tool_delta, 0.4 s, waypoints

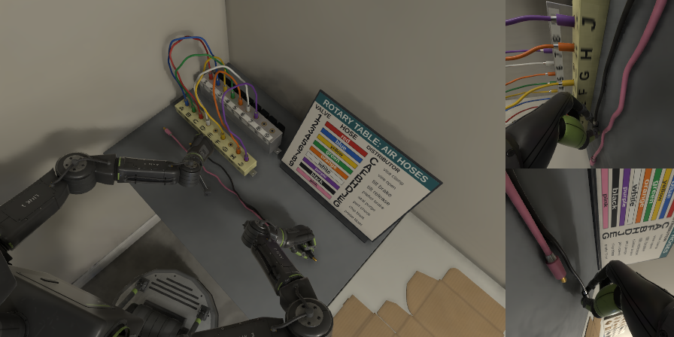R 186 1011 176, 51 68 -52, 72 0 70, 2, tips 15 34 124, 16 58 126, 6 45 62, -10 43 56, -22 41 51. L -191 1016 549, -49 68 54, -74 0 -68, 2, tips 19 -34 124, 19 -57 127, 7 -45 63, -10 -43 56, -22 -42 51. Base. Camera 1034, 1 91 42, 100 -1 0

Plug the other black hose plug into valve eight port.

R500500500500500500498t503519493i503480492m500500500r500500500l500500500 L502499504500500500498t501474489i502528487m500500501r500500500l501501501 B500500500
